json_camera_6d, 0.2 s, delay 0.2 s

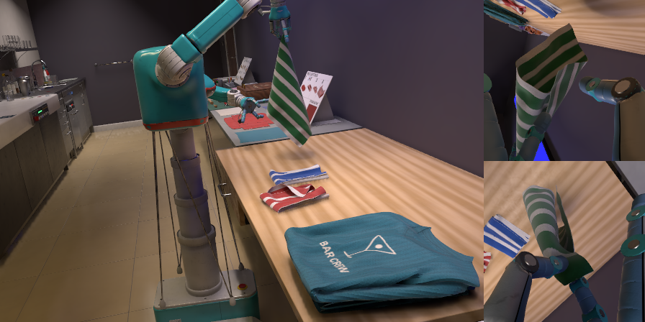R 164 -502 1775, 15 89 43, 97 -21 9, 0, tips 0 -4 119, 83 0 119, 0 4 120, -79 0 121. L 85 -234 2032, 58 39 -71, 29 72 63, 44, tips 0 29 123, 96 0 109, 0 -29 123, -96 0 108. Base. Camera 1357, -11 -95 -29
{"right": {"position": [0.164, -0.502, 1.775], "rotation": [-0.166, -0.401, 0.901, 0.974, -0.208, 0.088], "gripper": 0.000, "thumb": [0.000, -0.004, 0.119], "index": [0.083, 0.000, 0.119], "middle": [0.000, 0.004, 0.120], "ring": [-0.079, 0.000, 0.121]}, "left": {"position": [0.085, -0.234, 2.032], "rotation": [-0.761, 0.574, -0.302, 0.290, 0.718, 0.633], "gripper": 0.044, "thumb": [0.000, 0.029, 0.123], "index": [0.096, 0.000, 0.109], "middle": [0.000, -0.029, 0.123], "ring": [-0.096, 0.000, 0.108]}, "base": [0.000, 0.000, 0.000]}

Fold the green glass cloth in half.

{"right": {"position": [0.164, -0.503, 1.775], "rotation": [-0.166, -0.401, 0.901, 0.974, -0.207, 0.087], "gripper": 0.000, "thumb": [0.000, 0.016, 0.102], "index": [0.085, 0.000, 0.117], "middle": [0.000, -0.027, 0.090], "ring": [-0.079, 0.000, 0.121]}, "left": {"position": [0.086, -0.232, 2.027], "rotation": [-0.797, 0.371, -0.477, 0.084, 0.849, 0.522], "gripper": 0.044, "thumb": [0.000, 0.029, 0.123], "index": [0.096, 0.000, 0.109], "middle": [0.000, -0.029, 0.123], "ring": [-0.096, 0.000, 0.109]}, "base": [0.000, 0.000, 0.001]}
